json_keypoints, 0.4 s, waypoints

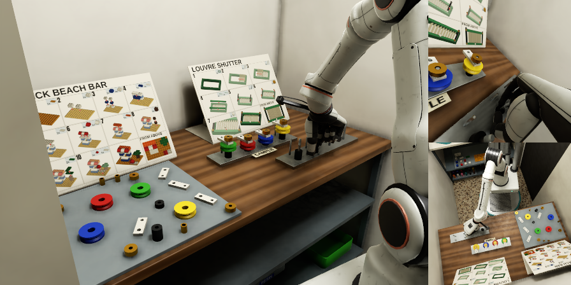R 598 -290 832, 1 -1 -100, 51 -86 1, 7, tips 25 46 154, 25 85 156, 9 63 91, -14 60 81, -31 59 74. Base. Camera -155 471 1330, 81 -41 -41, -45 -89 -1
{"arm": {"points": [595.9, -289.0, 951.5, 590.6, -278.1, 831.4, 604.5, -301.6, 831.7], "thumb": [24.7, 45.6, 154.3], "index": [25.3, 85.1, 156.0], "middle": [9.2, 63.4, 91.1], "ring": [-14.3, 60.0, 80.9], "little": [-30.6, 58.7, 73.5]}, "base": [0.0, 0.0, 0.000]}

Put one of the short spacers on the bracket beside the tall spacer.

{"arm": {"points": [595.9, -289.0, 950.7, 588.5, -275.1, 830.5, 605.9, -304.7, 830.9], "thumb": [24.6, 40.1, 154.5], "index": [25.3, 90.3, 156.0], "middle": [9.2, 63.4, 90.3], "ring": [-14.3, 60.0, 80.2], "little": [-30.6, 58.7, 72.8]}, "base": [-0.1, -0.1, 0.000]}
